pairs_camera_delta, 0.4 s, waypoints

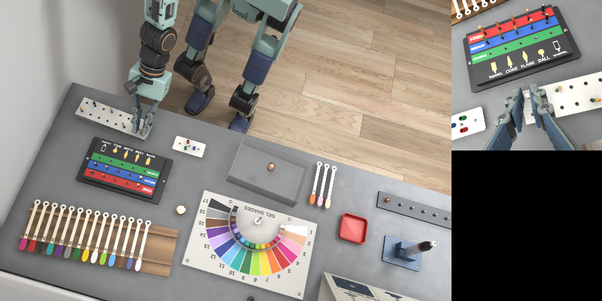R -235 -65 1190, -27 74 62, -94 -35 1, 13. Base. Camera 1161, 11 -37 -92

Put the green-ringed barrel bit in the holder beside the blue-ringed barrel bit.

position x=-1 y=+5 z=+11 | base forward=-1 left=+0 turn_left=+0.0
